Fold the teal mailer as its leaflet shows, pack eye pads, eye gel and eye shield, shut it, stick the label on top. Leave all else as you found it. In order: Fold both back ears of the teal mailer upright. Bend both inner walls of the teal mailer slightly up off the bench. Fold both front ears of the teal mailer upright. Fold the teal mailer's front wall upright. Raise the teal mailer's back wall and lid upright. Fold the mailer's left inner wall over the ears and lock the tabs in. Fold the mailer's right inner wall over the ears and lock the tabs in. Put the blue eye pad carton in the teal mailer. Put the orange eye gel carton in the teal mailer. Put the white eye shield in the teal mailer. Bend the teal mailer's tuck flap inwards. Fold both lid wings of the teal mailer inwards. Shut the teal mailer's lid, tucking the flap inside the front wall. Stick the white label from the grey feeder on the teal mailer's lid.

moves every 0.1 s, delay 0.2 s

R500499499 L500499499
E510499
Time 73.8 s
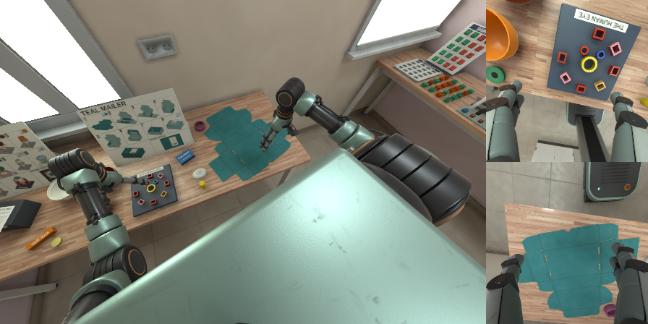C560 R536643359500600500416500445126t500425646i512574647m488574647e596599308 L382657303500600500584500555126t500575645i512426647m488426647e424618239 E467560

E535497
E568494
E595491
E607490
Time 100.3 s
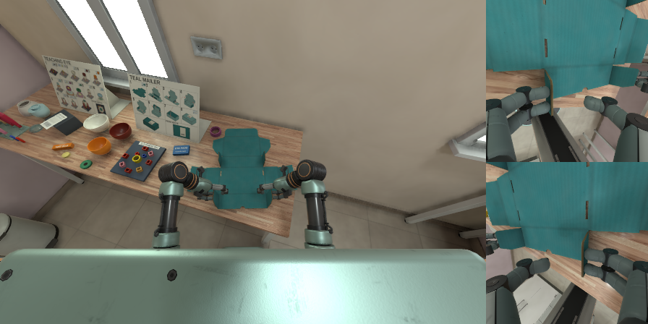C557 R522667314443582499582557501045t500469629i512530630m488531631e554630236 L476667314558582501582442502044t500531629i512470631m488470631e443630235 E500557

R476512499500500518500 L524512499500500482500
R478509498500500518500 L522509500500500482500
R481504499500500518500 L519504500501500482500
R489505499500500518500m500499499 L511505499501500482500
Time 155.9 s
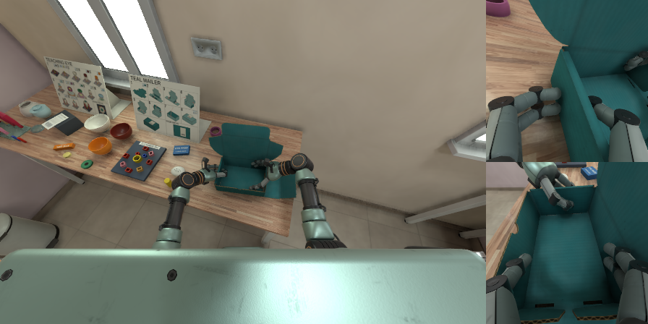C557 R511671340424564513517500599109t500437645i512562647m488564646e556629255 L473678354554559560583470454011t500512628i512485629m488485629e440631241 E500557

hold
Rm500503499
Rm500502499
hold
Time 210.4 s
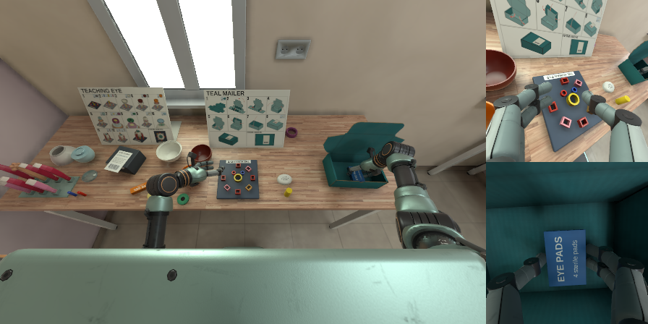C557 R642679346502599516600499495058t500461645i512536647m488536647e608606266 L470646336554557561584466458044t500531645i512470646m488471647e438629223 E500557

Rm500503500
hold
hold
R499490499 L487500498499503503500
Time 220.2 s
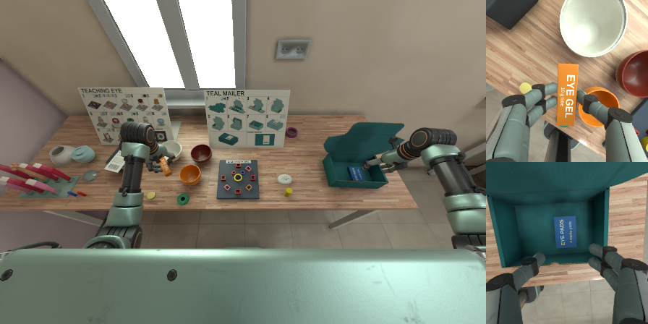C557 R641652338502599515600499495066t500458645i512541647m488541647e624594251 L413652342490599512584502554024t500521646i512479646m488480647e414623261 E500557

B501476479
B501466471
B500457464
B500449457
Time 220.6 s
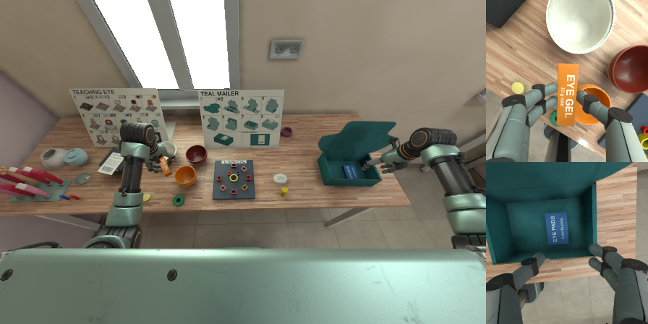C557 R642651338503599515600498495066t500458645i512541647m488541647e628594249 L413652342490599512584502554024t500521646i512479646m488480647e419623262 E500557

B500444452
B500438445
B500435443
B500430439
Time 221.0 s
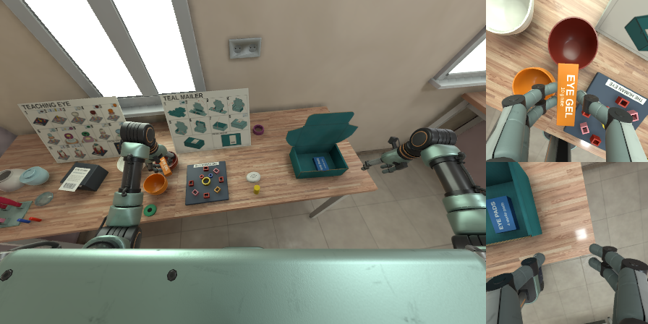C557 R642651338502599515600498495066t500458645i512541647m488541647e628594248 L413652342490599512584502554024t500521646i512479646m488480647e419623262 E500557

B499428438
B499429438
B499431440
B500436444
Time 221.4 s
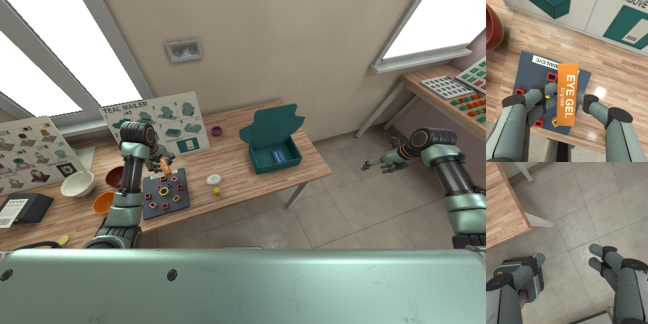C558 R641652337502599515600499495066t500458645i512541647m488541647e629594247 L413652341490599512584502554024t500521646i512479646m488480647e419623262 E500557

B500440448
B500445452
B500452458
B500459464
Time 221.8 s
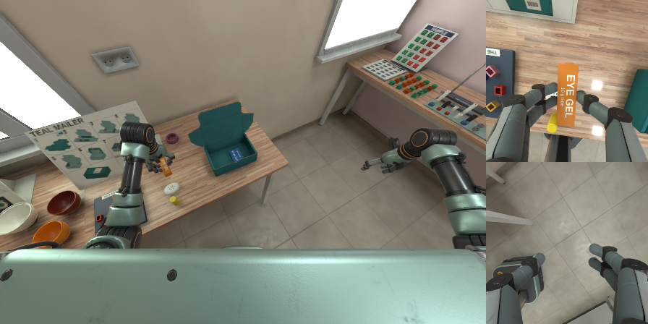C557 R641652338502599516600499495066t500458645i512541647m488541647e627594248 L412651342489599512584503554024t500521646i512479646m488480647e417623262 E500557

B500468471
B501478480
B501488489
hold
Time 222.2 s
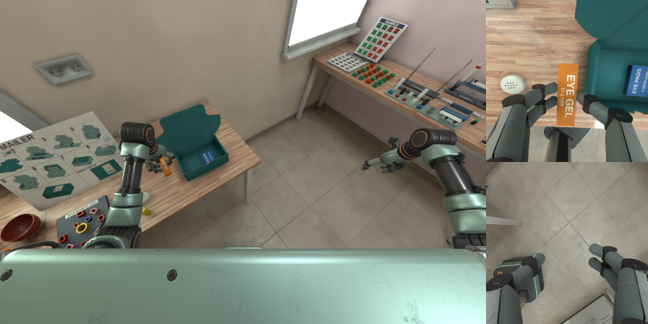C557 R640652338502599516600499495066t500458645i512541647m488541647e624594250 L412651342489599512584503554024t500521646i512479646m488480647e414623261 E500557

hold
hold
hold
hold
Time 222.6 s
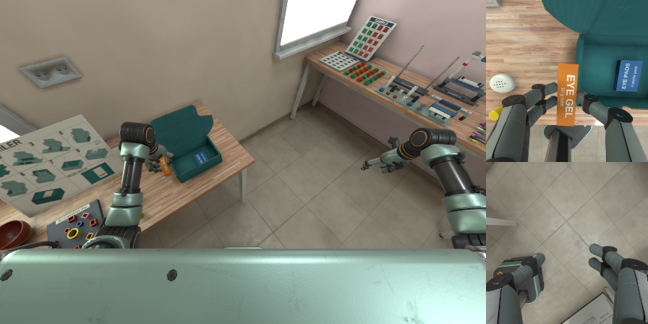C557 R641651338502599516600498495066t500458645i512541647m488541647e624594250 L412652342490599512584502554024t500521646i512479646m488480647e414623261 E500557

hold
hold
hold
L509500504
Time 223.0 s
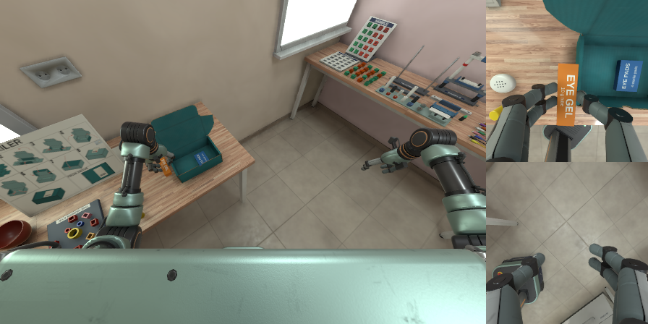C557 R641652338502599516600499495066t500458645i512541647m488541647e624594251 L412651342489599512584502554024t500521646i512479646m488480647e414623261 E500557

L520500510
L526499513
L526499513
L526500513
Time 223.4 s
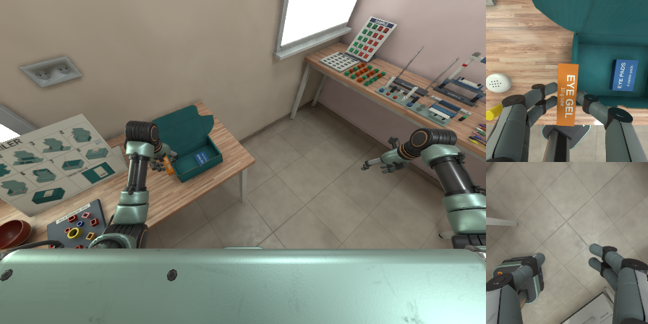C557 R641652338502599516600498495066t500458645i512541647m488541647e624594251 L418652345490599512584502554024t500521646i512479646m488480647e424624265 E500557

L525501515
L521506520501499500500
L515512526
L504523525
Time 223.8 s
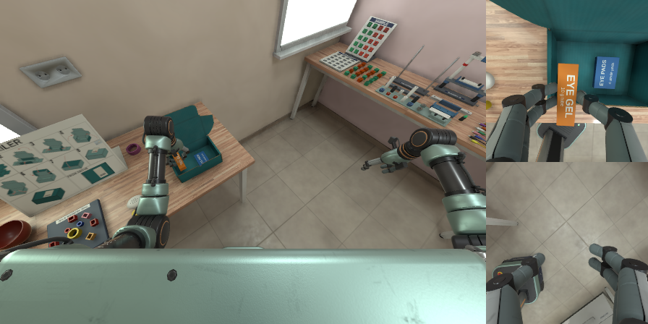C557 R641652338502599516600499495066t500458645i512541647m488541647e624594251 L429652351490599512584502554024t500521646i512479646m488480647e436623271 E500557

L495532518
L493539508
L496540501501500499500
L498536498
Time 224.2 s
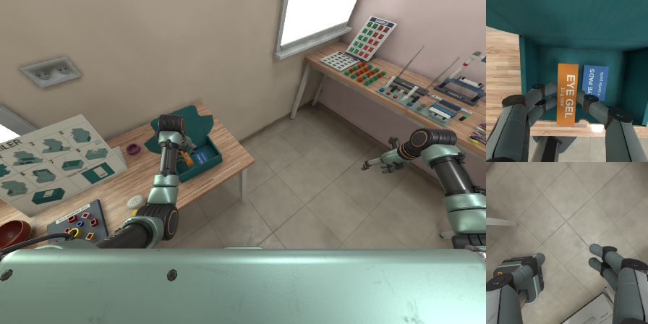C557 R641652338502599515600499495066t500458645i512541647m488541647e624594250 L430663361489599512584502555024t500521646i512479646m488480647e437620275 E500557

L499527499
L500517499
L500510499
L499503499
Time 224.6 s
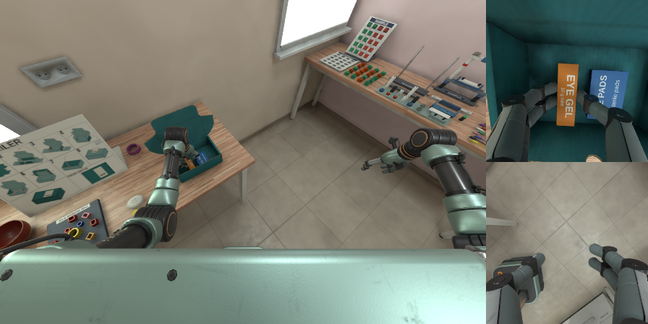C557 R641652338502599516600499495066t500458645i512541647m488541647e624594251 L430677361490599512583502555024t500521646i512479646m488480647e437621274 E500557

hold
hold
hold
hold
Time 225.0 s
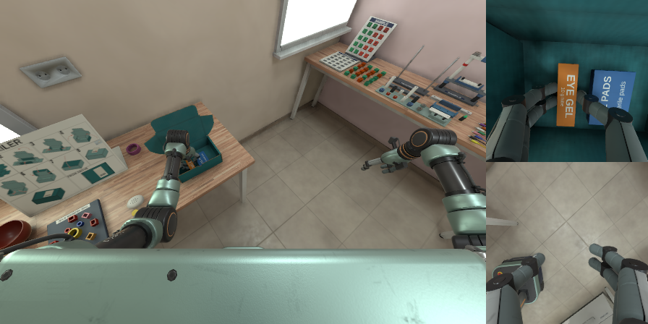C557 R641652338502599516600499495066t500458645i512541647m488541647e624594251 L430679361490599513584501555026t500522646i512479647m488479647e437621274 E500557

Lt500497499i500502500
Lt500499500i500501500m500501500
Lt500501500i500499500m500499500
Lt500502500i500498500m500498500
Lt500503500i500496500m500496500
L499500499t500504500i500495500m500495500
Lt500504500i500497500
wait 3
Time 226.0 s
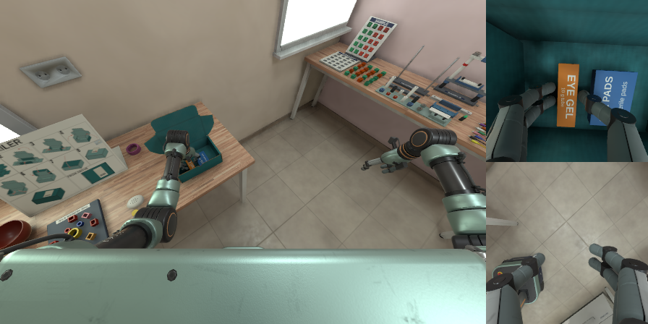C557 R641652338502599516600499495066t500458645i512541647m488541647e624594250 L430679361490599512584501555035t500526646i512474647m488474647e437621274 E500557

hold
hold
L499489499t500508500i500492500m500492500
L499477499t500516500i500483500m500484500
L499463499t500519500i500480500m500481500
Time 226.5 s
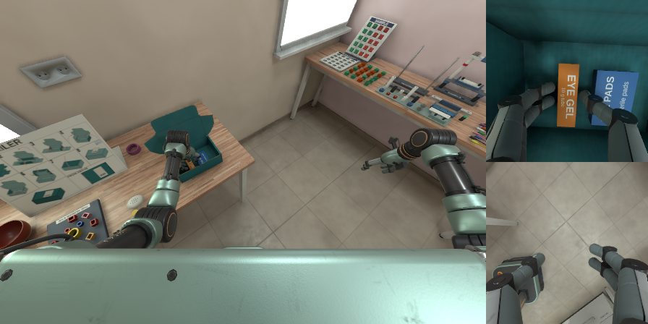C557 R641652338502599515600499495066t500458645i512541647m488541647e624594250 L430678361490599513584501555039t500529646i512473647m488472647e437621274 E500557

L501454497
L505450488499501500500
L507456476499503500500
L491471468498510500500
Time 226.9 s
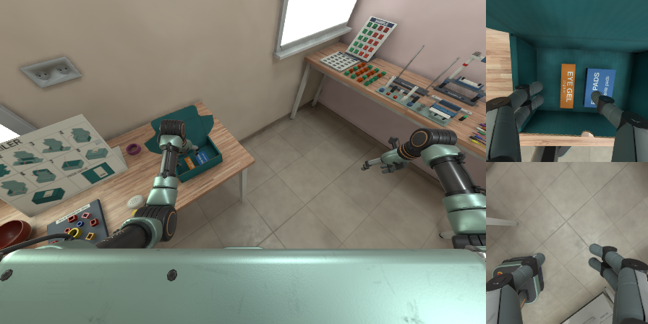C557 R641652338502599515600499495066t500458645i512541647m488541647e624594250 L431660359490599513584501555075t500547646i512454647m488454647e437621274 E500557

L472487467497517500500
L464496472496518500500
L467500479497516499500
L471501483497514499500
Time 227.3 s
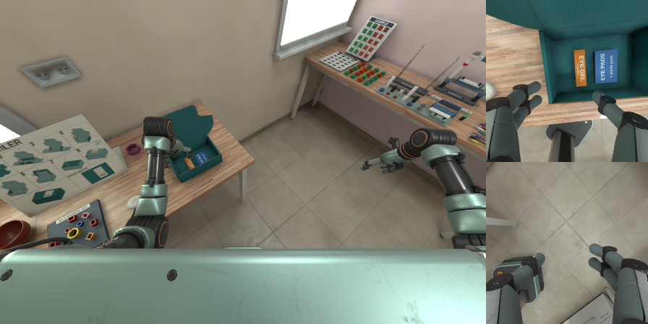C557 R641652338502599516600499495066t500458645i512541647m488541647e624594251 L423652347492599511593503537077t500548646i512453647m488454647e426624266 E500557

L473501483498514500500
L474501483498514500500
L473501483498513500500
L472501483498513500500
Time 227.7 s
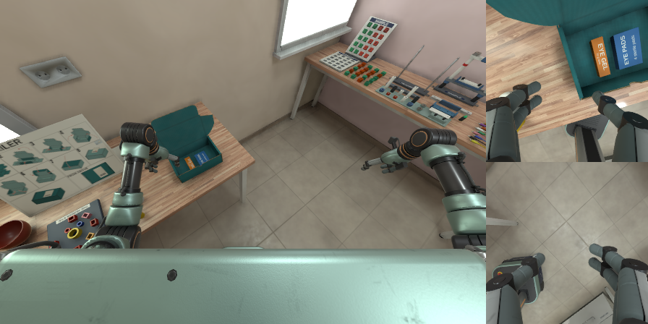C557 R641652338502599515600499495066t500458645i512541647m488541647e624594251 L412653339495599509599504516077t500548646i512453647m488454647e410622259 E500557

L472501483498513500500
L473501483498513500500
L473500483498514500500
L473500483498514500500
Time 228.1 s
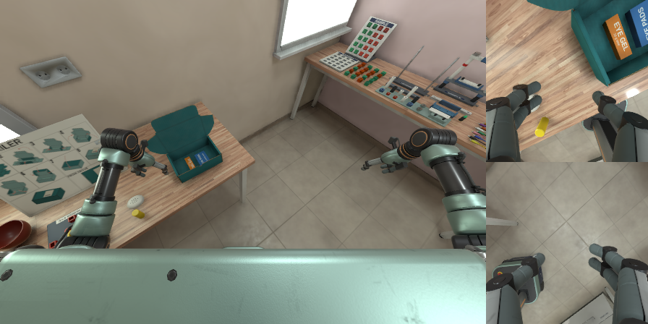C557 R641652338502599516600499495066t500458645i512541647m488541647e624594251 L400654332496600507600504497077t500548646i512453647m488454647e395615252 E500557

L473501483498513499500
L473501482498513499500
L473501482498514500500
L472500482498514500500
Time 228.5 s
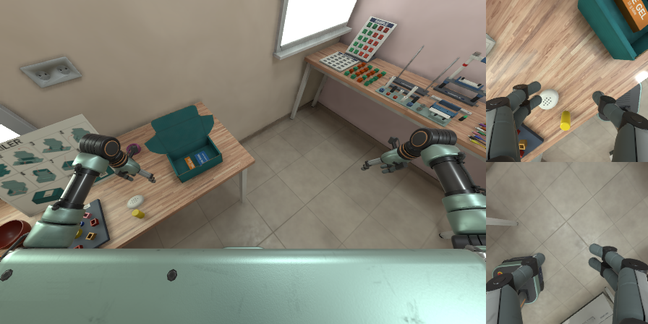C557 R641652338502599516600499495066t500458645i512541647m488541647e624594251 L389654326498600505597503477077t500548646i512453647m488454647e381604244 E500557

L473500483498513500500
L474501484498513500500
L477501485498512500500
L486499490499507500500
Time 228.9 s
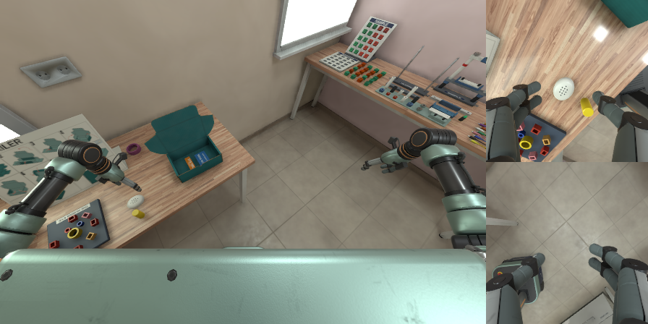C557 R641652338502599516600499495066t500458645i512541647m488541647e624594251 L378655319498600502590502457077t500548646i512453647m488454647e370590239 E500557

L494499496
hold
L500499499500500500500
hold
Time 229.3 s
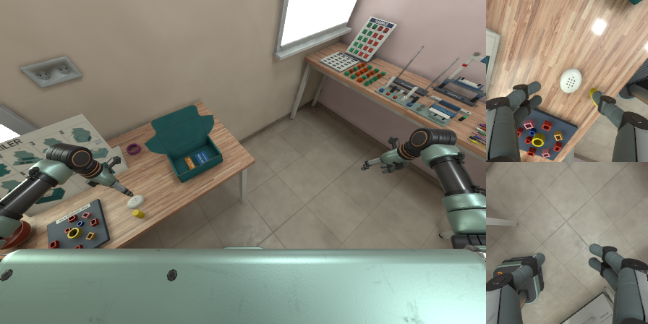C557 R641652338502599516600499495066t500458645i512541647m488541647e624594251 L374655316499600501588502452077t500548646i512453647m488454647e367584237 E500557

L500500499
L500507499
L501517499
L501529499
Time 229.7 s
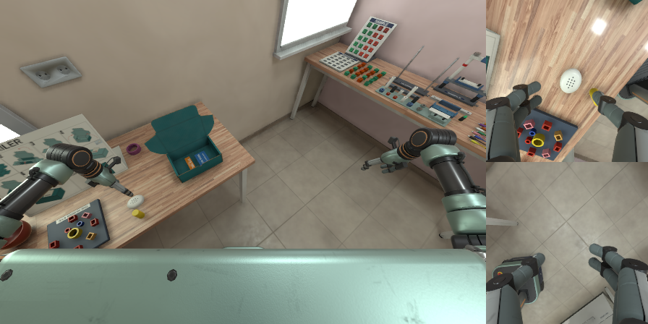C557 R641652338502599516600499495066t500458645i512541647m488541647e624594251 L374656316499600501587502452077t500548646i512453647m488454647e367586237 E500557

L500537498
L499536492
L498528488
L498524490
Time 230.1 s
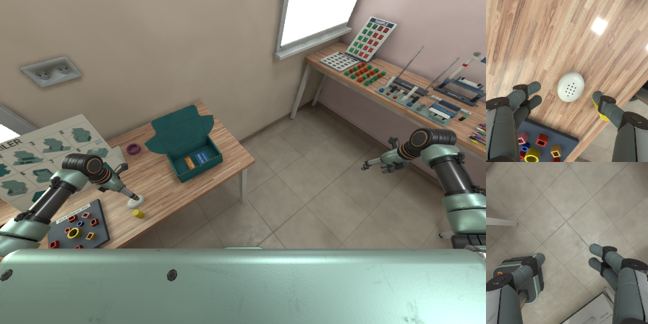C557 R641652338502599515600499495066t500458645i512541647m488541647e624594251 L374670315499600501588501452077t500548646i512453647m488454647e375598236 E500557

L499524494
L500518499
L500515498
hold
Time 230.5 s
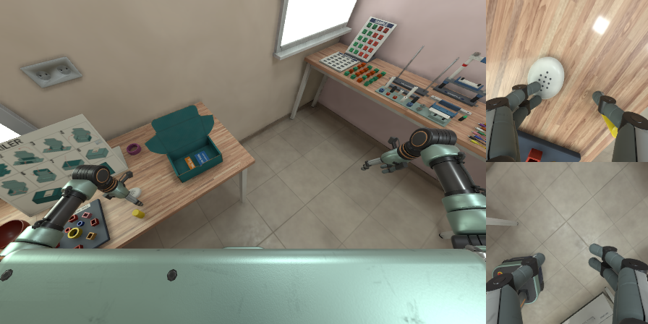C557 R641652338502599516600499495066t500458645i512541647m488541647e623594252 L373678314497600502587504452077t500548646i512453646m488453647e378602235 E500557

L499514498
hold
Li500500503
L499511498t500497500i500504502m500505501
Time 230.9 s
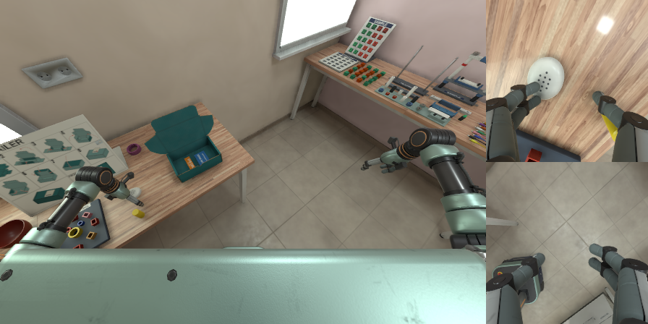C557 R641652339502599516600499495066t500458645i512541647m488541647e623594252 L373678314494600504587507452077t500548646i512453645m488453646e378603235 E500557

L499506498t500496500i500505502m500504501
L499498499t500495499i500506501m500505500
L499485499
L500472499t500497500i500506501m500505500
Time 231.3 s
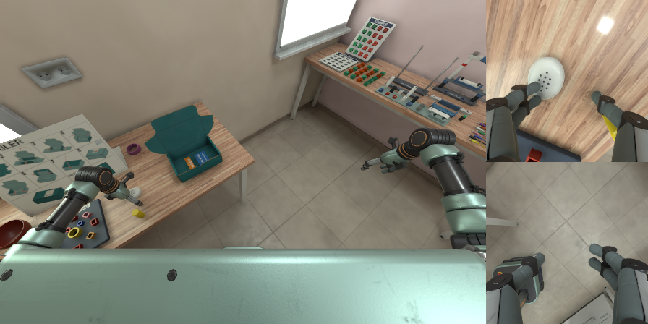C557 R641652338502599516600499495066t500458645i512541647m488541647e624594252 L373678313496600503587505452073t500544646i512454646m488454647e377602234 E500557

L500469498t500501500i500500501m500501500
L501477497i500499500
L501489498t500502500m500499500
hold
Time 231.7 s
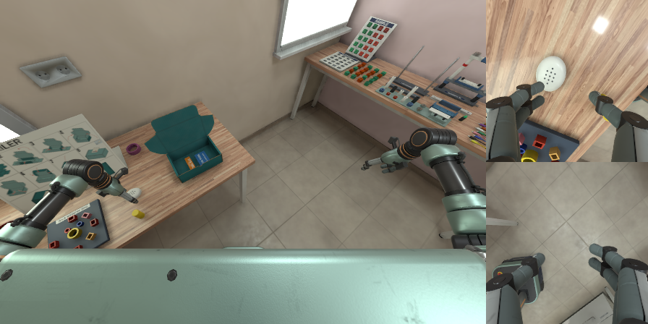C557 R641651338502599516600499495066t500458645i512541647m488541647e624594251 L374668313498600501588502452068t500543645i512458647m488458646e371593234 E500557

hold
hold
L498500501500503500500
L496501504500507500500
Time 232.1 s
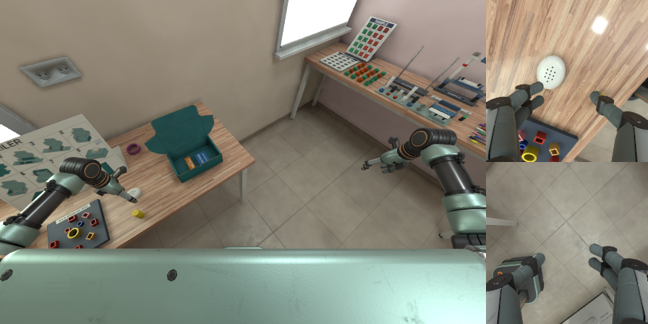C557 R641652338502599515600498495066t500458645i512541647m488541647e624594251 L374667313499600501588502452069t500544645i512457646m488457646e371592234 E500557

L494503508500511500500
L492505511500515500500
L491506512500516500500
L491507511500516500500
